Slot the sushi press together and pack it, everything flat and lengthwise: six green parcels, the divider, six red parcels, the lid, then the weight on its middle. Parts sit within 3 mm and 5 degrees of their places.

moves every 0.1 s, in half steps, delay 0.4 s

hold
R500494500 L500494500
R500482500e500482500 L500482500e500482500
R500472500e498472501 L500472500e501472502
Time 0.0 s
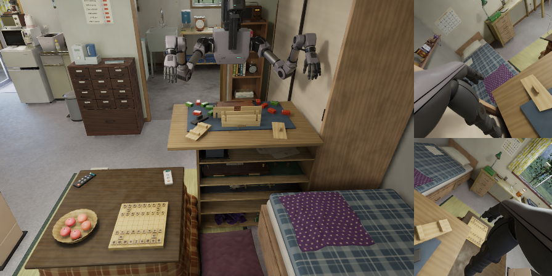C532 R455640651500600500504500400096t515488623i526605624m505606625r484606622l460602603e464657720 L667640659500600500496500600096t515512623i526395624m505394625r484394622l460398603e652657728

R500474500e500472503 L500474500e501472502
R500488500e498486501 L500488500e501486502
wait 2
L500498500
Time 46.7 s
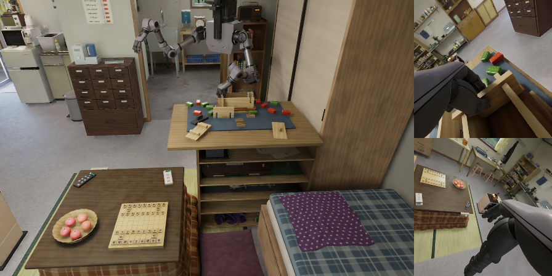C532 R374634811500600500442500418096t515488623i526605624m505606625r484606622l460602603e423651860 L535705727497600499600503498006t515463624i522441625m505442625r488459558l473463555e603688785

hold
L500500500
hold
hold
hold
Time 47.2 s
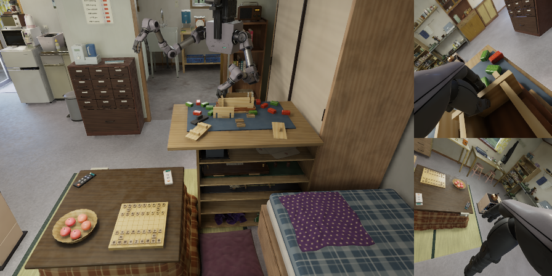C532 R374634811500600500442500418096t515488623i526605624m505606625r484606622l460602603e423651860 L535706727497600499600503498006t515463624i522441625m505442625r488459558l473463555e602688786

Lt502485495i499508497m500507497
Lt501496499i500502499m500502499
Lt500501500i500499500m500499500
hold
Lt500501500i500499500m500499500
Lm500499500
Lt500503500i500497500m500497500
Lt500509500i501493500m500493500r500501503l500500502
Lr500501505l500499503
Lr500501506l500499504
Lt500502500i500499500r500500505
hold
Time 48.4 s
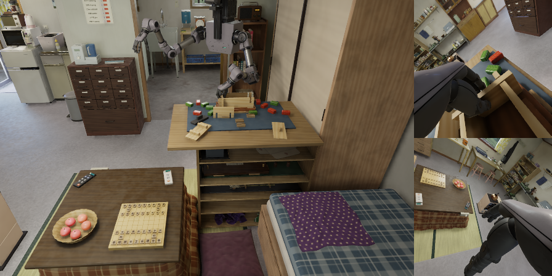C532 R374634811500600500442500418096t515488623i526605624m505606625r484606622l460602603e423651860 L535706727497600499600503498013t515466624i522437625m505438625r488459558l473463555e602688786

Li500501500l500500501
Lr500500501
hold
hold
L500484500t500502500i500498500m500498500
L499466498500498500500t500503500i500497500m500497500
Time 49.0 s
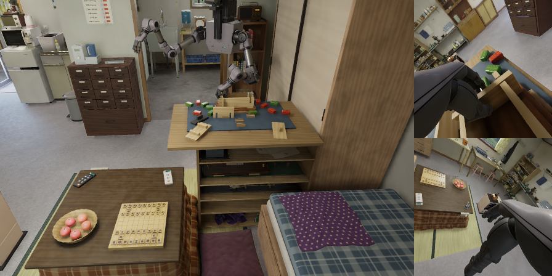C532 R374634811500600500442500418096t515488623i526605624m505606625r484606622l460602603e423651860 L535706727497600499600503498026t515474625i522433625m505433625r489460566l473463559e602688786

L501456489500488500500
L500456479500478500500
L500470472500468500500
L498488467502464499500
L501498467502462499500
L500500466500462500500
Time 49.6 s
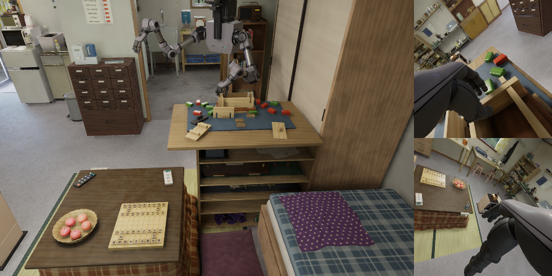C532 R374634811500600500442500418096t515488623i526605624m505606625r484606622l460602603e423651860 L535699725497600499600503504031t515477625i523430625m505430625r489460566l473463559e603687784

L500500466499462498500
L498498467499464498500
L500498466499464498500
L501500467500462500500
L501498467500462500500
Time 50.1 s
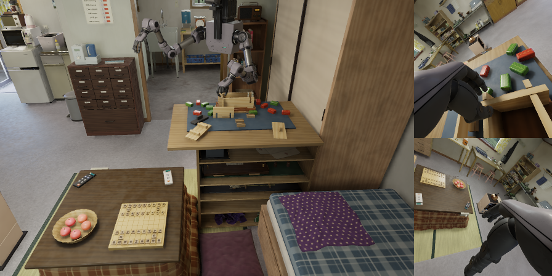C532 R374634811500600500442500418096t515488623i526605624m505606625r484606622l460602603e423651860 L535696717498600500593502537032t515477625i523430625m505430625r489460566l473463559e599687783

L500500466499462498500
L498500467499462498500
L498498467502464499500
L501498467502464499500
L500498466499462498500
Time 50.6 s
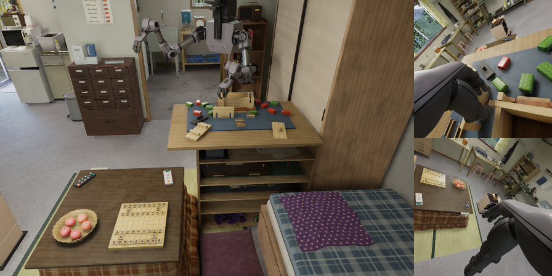C532 R374634811500600500442500418096t515488623i526605624m505606625r484606622l460602603e423651860 L536696707498600499574502567032t515477625i523430625m505430625r489460566l473463559e591688783

L500500466499462498500
L500498466500464500500
L500500466500462500500
L501504467499462498500
L498512467499464498500
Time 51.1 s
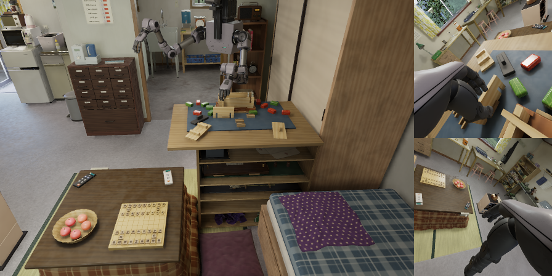C532 R374634811500600500442500418096t515488623i526605624m505606625r484606622l460602603e423651860 L535695698499600500546501589032t515477625i523430625m505430625r489460566l473463559e580688783

L500522469502466499500
L500530479500476500500
L501532489499488498500
L500522497499496498500
hold
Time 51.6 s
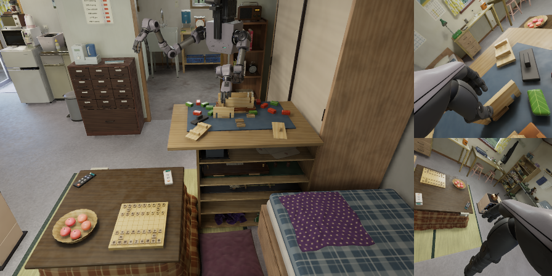C532 R374634811500600500442500418096t515488623i526605624m505606625r484606622l460602603e423651860 L536697689499600500513500599032t515477625i523430625m505430625r489460566l473463559e570685780

L500502500
hold
L500504500t500497500i500501500m500502500
L500522500t500494500i500504500m500505500
L501542502t500494500
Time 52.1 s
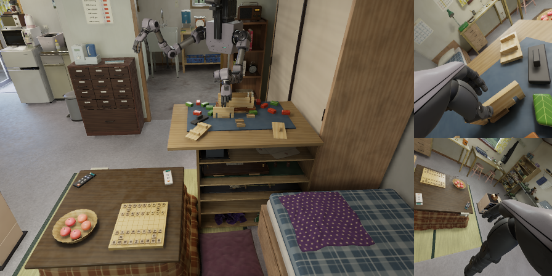C532 R374634811500600500442500418096t515488623i526605624m505606625r484606622l460602603e423651860 L536702687500600500505500600032t515477625i523430625m505430625r489460566l473463559e567684780

L501546502t500495500i500504500m500505500
L501532502t500495500i500504500m500505500
L500516500t500496500i500504500m500505500
L500508500t500495500i500505500m500505500
Lt500495500i500505500m500505500
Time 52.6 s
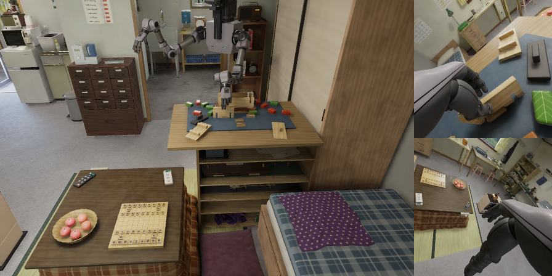C532 R374634811500600500442500418096t515488623i526605624m505606625r484606622l460602603e423651860 L536707687500600500505500600023t515472625i522433625m505434625r489460566l473463559e568685782

Lt500495500i500505500m500505500
Lt500500499i500505500m500501500
Lt500494498i500502499m500502499
L500496500t501485495i500505498m500506497r500500498l500500498
L500488500t502477491i499508496m500510495r500500497
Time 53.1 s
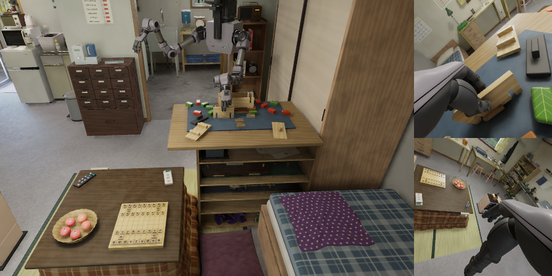C532 R374634811500600500442500418096t515488623i526605624m505606625r484606622l460602603e423651860 L536712687500600500505500600010t515466625i522439625m505441625r489460566l473463559e568686783

L500472500t503477491i499511496m500511495l500500497
L500462500m500511494r500500497
L502474499r500500497l500500498
L500490497l500500498
L500500500m500511495r500500497l500500498
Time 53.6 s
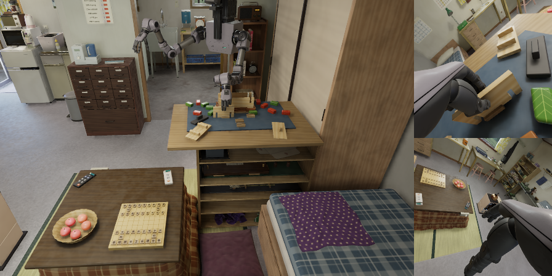C532 R374634811500600500442500418096t515488623i526605624m505606625r484606622l460602603e423651860 L536710687500600500505500600006t515463624i522441625m505442625r489460564l473463558e568686783

hold
Lr500499498l500501500
hold
hold
hold
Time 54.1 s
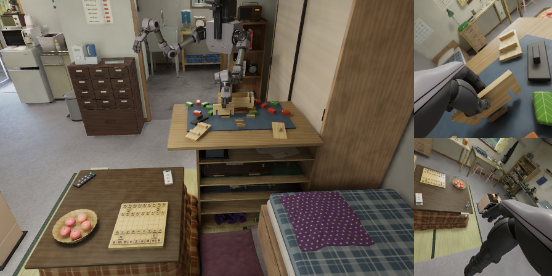C532 R374634811500600500442500418096t515488623i526605624m505606625r484606622l460602603e423651860 L536706687500600500505500600006t515463624i522441625m505442625r489460560l473463554e568685781

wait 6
L503482503500504500500
L506464508500508500500
L514452514500520500500
L521448522500532500500
L525448523500536500500
L526448525500538500500
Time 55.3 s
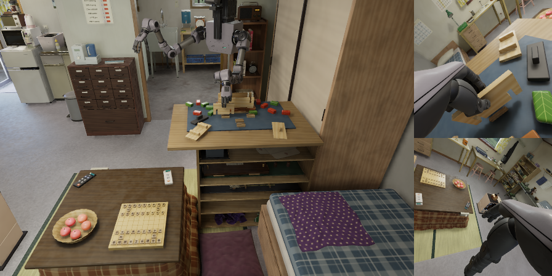C532 R374634811500600500442500418096t515488623i526605624m505606625r484606622l460602603e423651860 L536703687500600500507500600006t515463624i522441625m505442625r488459558l473463555e568685781

L526450528501540502500
L525450526501538502500
L526452525501538502500
L526454525501538502500
L526458525500538500500
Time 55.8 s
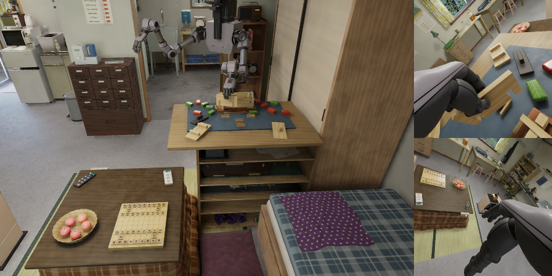C532 R374634811500600500442500418096t515488623i526605624m505606625r484606622l460602603e423651860 L542690694500600499536501593006t515463624i522441625m505442625r488459558l473463555e580685778

L525464526501540502500
L525480526501540502500
L525496523501534502500
L517516517501524502500
L509528508501512502500
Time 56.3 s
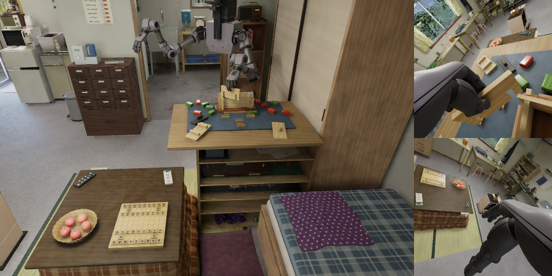C532 R373634811500600500442500418096t515488623i526605624m505606625r484606622l460602603e423651860 L549678701500600499567501574006t515463624i522441625m505442625r488459558l473463555e600679773

L503522503
hold
hold
hold
B500500501
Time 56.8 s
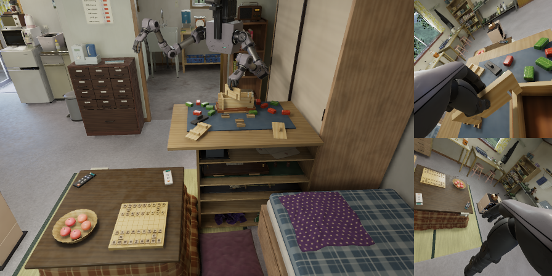C532 R373634811500600500442500418096t515488623i526605624m505606625r484606622l460602603e423651860 L553680705499600499582501557006t515463624i522441625m505442625r488459558l473463555e619671773

B504496510
B510491527
B517485544
B521482555
B524480561
B523481558
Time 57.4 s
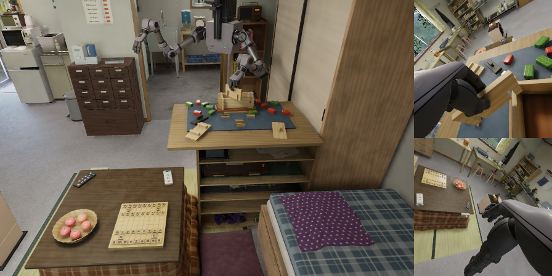C532 R373635807500600500444500417096t515488623i526605624m505606625r484606622l460602603e423651859 L556680705499600500581501559006t515463624i522441625m505442625r488459558l473463555e620672774

B519484548
B512489532
B505496513
hold
hold
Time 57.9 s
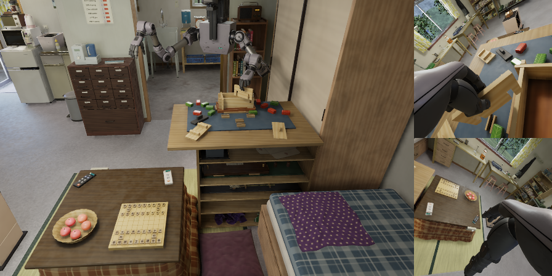C532 R376634769500600500462500408096t515488623i526605624m505606625r484606622l460602603e414651831 L575680706499600499567502574006t515463624i522441625m505442625r488459558l473463555e624671786

L500500500
hold
hold
L502500506500506500500
L506500510500512500500
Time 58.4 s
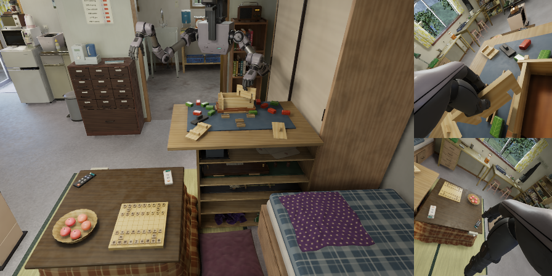C532 R377634762500600500466500406096t515488623i526605624m505606625r484606622l460602603e412651822 L578680707499600499564501577006t515463624i522441625m505442625r488459558l473463555e624672790

L511500519500522500500
L514500525500532500500
L517500530498536501500
L517502530500536503500
L517502530501536502500
L516502531501536502500
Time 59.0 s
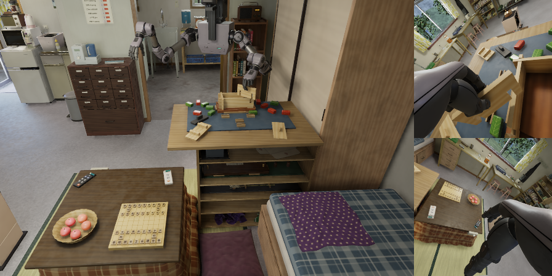C532 R377634762500600500466500406096t515488623i526605624m505606625r484606622l460602603e412651822 L579680708499600499569501573006t515463624i522441625m505442625r488459558l473463555e629668791

L516502531498538501500
L517502530500538500500
L517500530501538502500
L517500530501536502500
L517502530500536500500
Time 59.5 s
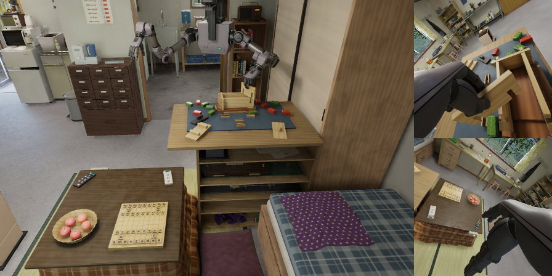C532 R377634762500600500466500406096t515488623i526605624m505606625r484606622l460602603e412651822 L584681717498600499590502543006t515463624i522441625m505442625r488459558l473463555e644653796

L516502528500534500500
L511502522501524502500
L509500514501516502500
L504500507
hold
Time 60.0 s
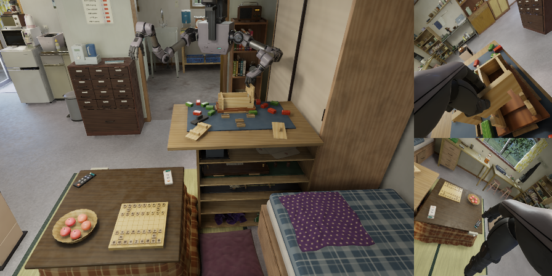C532 R377634762500600500466500406096t515488623i526605624m505606625r484606622l460602603e412651822 L588682725497600500600503509006t515463624i522441625m505442625r488459558l473463555e649643797

hold
hold
L500502500
L500508500
L500512503
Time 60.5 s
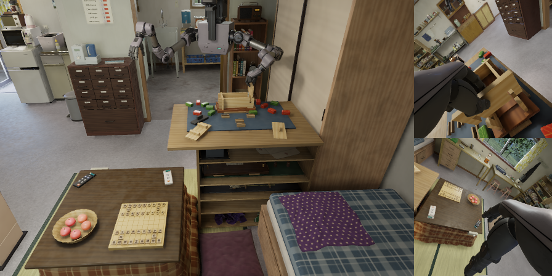C532 R377634762500600500466500406096t515488623i526605624m505606625r484606622l460602603e412651822 L590682729497600500600503495006t515463624i522441625m505442625r488459558l473463555e650641797

L500512503499502498500
L500508500
L500508500
L500508500
L500508500
L500508500
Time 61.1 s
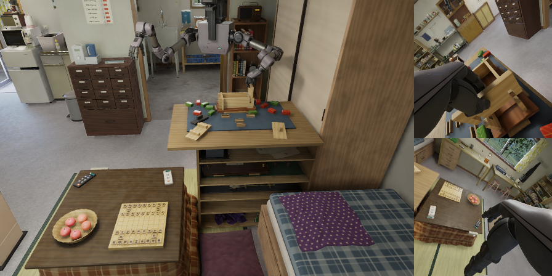C532 R377634762500600500466500406096t515488623i526605624m505606625r484606622l460602603e412651822 L590684729497600500600503495006t515463624i522441625m505442625r488459558l473463555e650642798

L500510500
L500512500
L500512500
L500510500
L500512500
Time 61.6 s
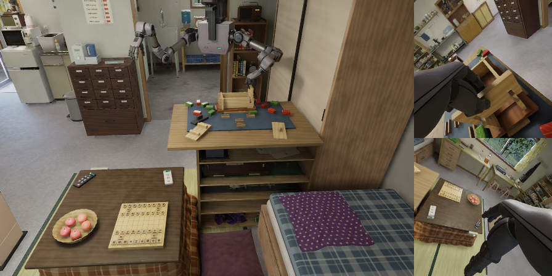C532 R377634762500600500466500406096t515488623i526605624m505606625r484606622l460602603e412651822 L590686729497600500600503494006t515463624i522441625m505442625r488459558l473463555e649644798

L500512500
L498512501
L497510500
L497510500
L497510500
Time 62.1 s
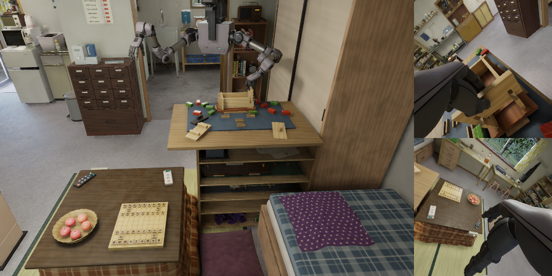C532 R377634762500600500466500406096t515488623i526605624m505606625r484606622l460602603e412651822 L590689729497600500600503494006t515463624i522441625m505442625r488459558l473463555e648647798

L497512500
L497512500
L497510500
L500506500
hold
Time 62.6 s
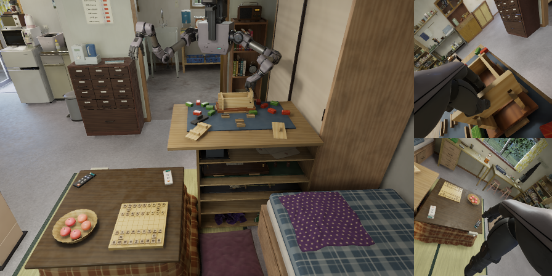C532 R377634762500600500466500406096t515488623i526605624m505606625r484606622l460602603e412651822 L590692729497600500600503494006t515463624i522441625m505442625r488459558l473463555e647650799

hold
hold
L500502500
L500504500
L500508500
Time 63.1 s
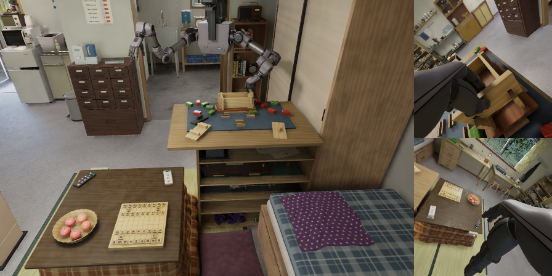C532 R377634762500600500466500406096t515488623i526605624m505606625r484606622l460602603e412651822 L589694729497600500600503495006t515463624i522441625m505442625r488459558l473463555e646652799

L500510500
L500510500
L500512500
L500512500
L500512500
L500512500
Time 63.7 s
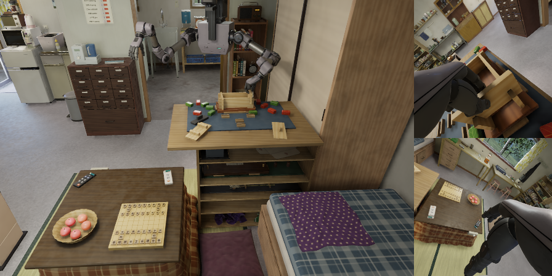C532 R377634762500600500466500406096t515488623i526605624m505606625r484606622l460602603e412651822 L589696729497600500600503495006t515463624i522441625m505442625r488459558l473463555e645653799

L500512500
L500512500
L500512500
L500512500
L500512500
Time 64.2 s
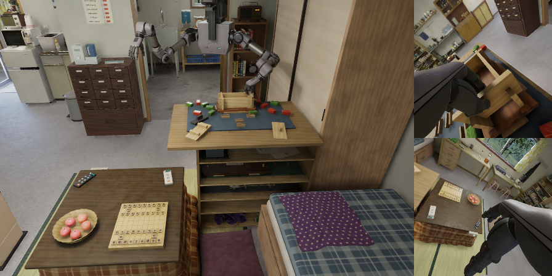C532 R377634762500600500466500406096t515488623i526605624m505606625r484606622l460602603e412651822 L589699729497600500600503494006t515463624i522441625m505442625r488459558l473463555e644656799

L500510500
L500510500
L500512500
L500512500
L500512500
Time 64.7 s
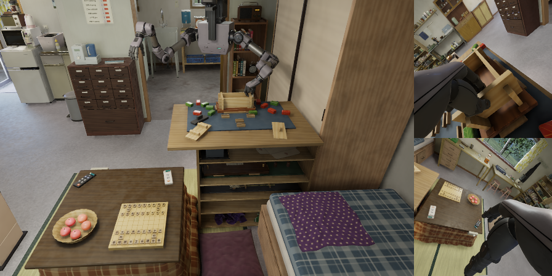C532 R377634762500600500466500406096t515488623i526605624m505606625r484606622l460602603e412651822 L589702729497600500600503495006t515463624i522441625m505442625r488459558l473463555e643658800

L500512500
L500512500
L500512500
L500500500
hold
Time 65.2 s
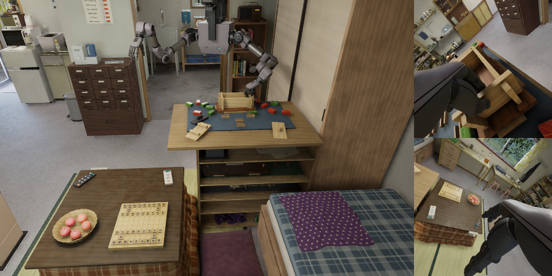C532 R377634762500600500466500406096t515488623i526605624m505606625r484606622l460602603e412651822 L589705729497600500600503494006t515463624i522441625m505442625r488459558l473463555e642661800

hold
L500500500
hold
hold
Lt502484494i499508497m500508496
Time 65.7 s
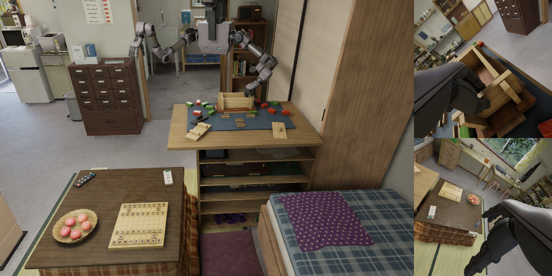C532 R377634762500600500466500406096t515488623i526605624m505606625r484606622l460602603e412651822 L589706729497600500600503494006t515463624i522441625m505442625r488459558l473463555e641661801

Lt501494498i500503499m500503499
Lt500501500i500499500m500499500
hold
Li500499500m500499500
Lt500501500i500499500m500499500
Lt500503500i500497500m500497500
Lt500508500i501493500m500493500r500501502l500500502
Lt500508500m500493500r500501505l500499503
Li500496500r500501506l500499504
Lt500502500r500500505
hold
Ll500500501
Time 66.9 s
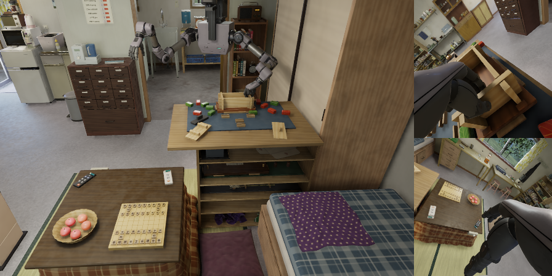C532 R377634762500600500466500406096t515488623i526605624m505606625r484606622l460602603e412651822 L589706729497600500600503495016t515468624i522436625m505438625r488459559l473463555e641661801

Lr500500501
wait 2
L500484500
L501464502
L513438502500502500500
L527426504500506500500
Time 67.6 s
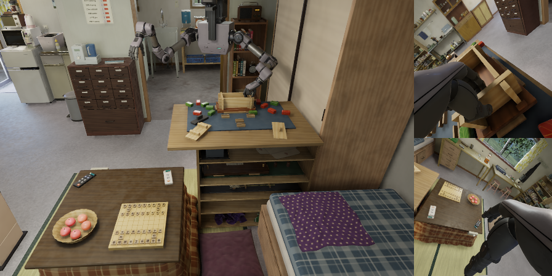C532 R377634762500600500466500406096t515488623i526605624m505606625r484606622l460602603e412651822 L589706729497600500600503494026t515474624i522432625m505433626r489460566l473463559e641661801

L557450509500516500500
L584490518500524500500
L592524519500524500500
L585540517502522499500
L561536514502516499500
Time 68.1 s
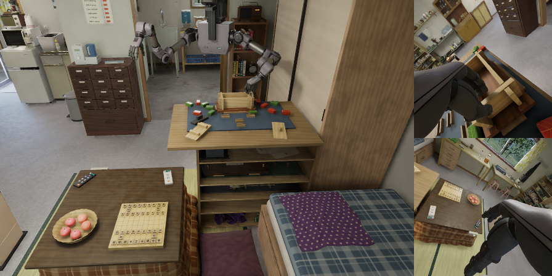C532 R377634762500600500466500406096t515488623i526605624m505606625r484606622l460602603e412651822 L592694730498600500600502493026t515474624i522432625m505433626r489460566l473463559e648649799

L539524509502512499500
L521514506
L504506502
L500500500499500498500
hold
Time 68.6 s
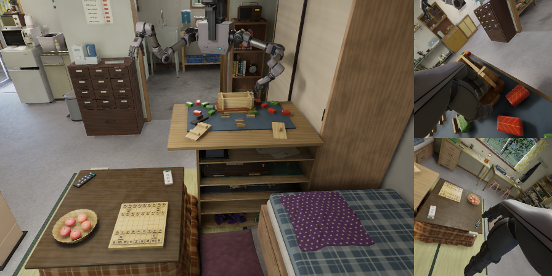C532 R377634762500600500466500406096t515488623i526605624m505606625r484606622l460602603e412651822 L613699734498600500596502473026t515474624i522432625m505433626r489460566l473463559e653637801

L500500500
hold
Lt500504501i501495501m500504497
Lt500516502i502483502m500516486
Lt500529501i503473501m500521469
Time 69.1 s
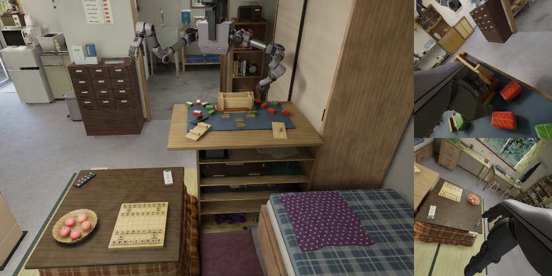C532 R377634762500600500466500406096t515488623i526605624m505606625r484606622l460602603e412651822 L616700734499600500595501470026t515474624i522432625m505433626r489460566l473463559e653637801

Lt500532498i503471498m500518459
Lt500524496i502479497m500508466
Lm500503484
Lt500505499m500501494
Lm500500496
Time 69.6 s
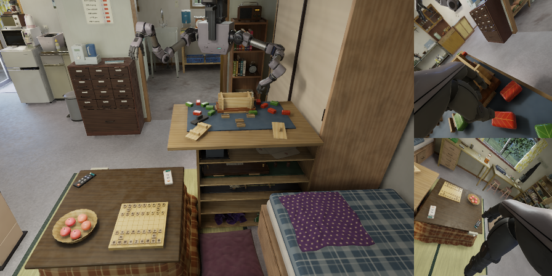C532 R377634762500600500466500406096t515488623i526605624m505606625r484606622l460602603e412651822 L616701734499600500595501470041t515488626i524416628m505449610r489460566l473463559e653637801

hold
L503502500t500493502i500502501m500499498
L514508504500504500500t500491501i499505501
L531518505500508500500t500492501i499508501
L556532510500514500500t500495500i499509500
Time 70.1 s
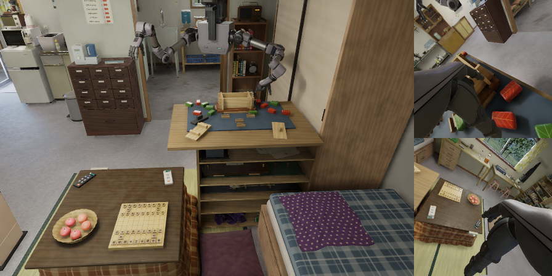C532 R377634762500600500466500406096t515488623i526605624m505606625r484606622l460602603e412651822 L616701734499600500595501470071t515512623i526395624m505457577r489460566l473463559e653637801

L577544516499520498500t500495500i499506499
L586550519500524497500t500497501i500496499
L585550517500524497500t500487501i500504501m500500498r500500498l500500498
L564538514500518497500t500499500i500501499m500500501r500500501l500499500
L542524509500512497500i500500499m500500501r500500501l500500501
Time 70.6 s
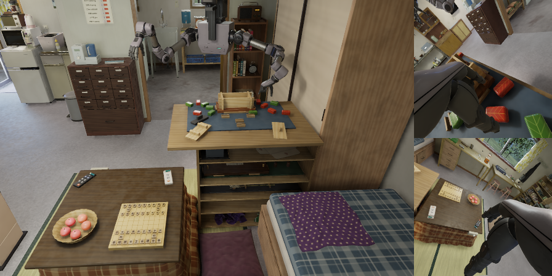C532 R377634762500600500466500406096t515488623i526605624m505606625r484606622l460602603e412651822 L623705736498600500593502464057t515503624i525405627m505456574r489460566l473463559e652640801

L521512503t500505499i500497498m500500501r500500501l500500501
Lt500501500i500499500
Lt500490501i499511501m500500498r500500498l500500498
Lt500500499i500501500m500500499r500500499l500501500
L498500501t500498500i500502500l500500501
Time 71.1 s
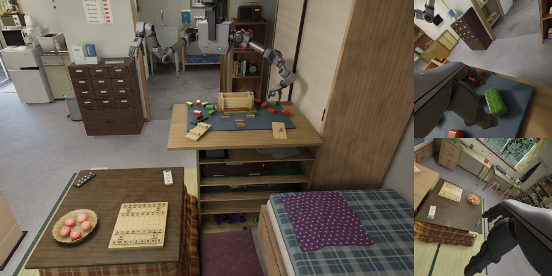C532 R377634762500600500466500406096t515488623i526605624m505606625r484606622l460602603e412651822 L641716740499600500586501449049t515497625i525408626m505456574r489460566l473462559e648649800

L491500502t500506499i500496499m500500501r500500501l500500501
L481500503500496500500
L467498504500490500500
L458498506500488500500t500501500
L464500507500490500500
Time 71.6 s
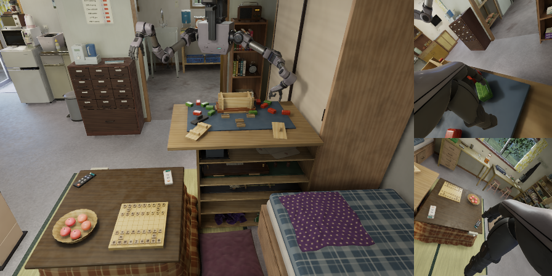C532 R377634762500600500466500406096t515488623i526605624m505606625r484606622l460602603e412651822 L642716740500600500585500448047t515495625i524410626m505456573r489460565l473463559e648649800

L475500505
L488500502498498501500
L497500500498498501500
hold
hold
